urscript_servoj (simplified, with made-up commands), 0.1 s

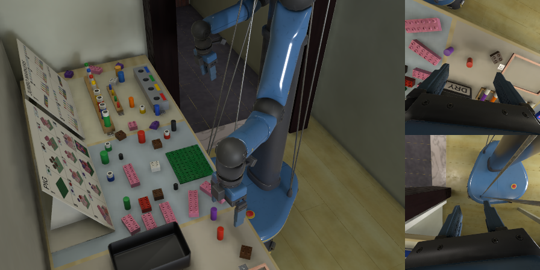R joints -4 -55 141 0 -97 -1, 76 -216 88, -19 -1 -98, -9 100 0, 46. L joints 30 16 97 0 -113 -30, 465 437 135, 0 0 -100, 0 100 0, 94. Torso joints 701. Base. Camera 927 993 1056, -42 -62 -67, -83 56 0
right: servoj([-0.0742, -0.9626, 2.4618, -0.0004, -1.6924, -0.0124])
right: rq_move(130)
left: servoj([0.5248, 0.2854, 1.6941, 0.0002, -1.9798, -0.5247])
left: rq_move(0)
set_torso([0.701])
set_base([0.000, 0.000, 0.0000])

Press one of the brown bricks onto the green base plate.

right: servoj([-0.0713, -0.9666, 2.4624, -0.0009, -1.6877, -0.0152])
left: servoj([0.5256, 0.2830, 1.6991, 0.0003, -1.9813, -0.5254])
set_base([0.023, -0.008, 0.0435])
